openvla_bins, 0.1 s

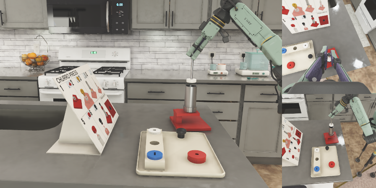R 223 -172 1078, -56 76 35, 29 -21 93, 8. Base. Camera 400, 1 -97 -23

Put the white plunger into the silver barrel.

128 130 128 127 129 129 0 128 128 128
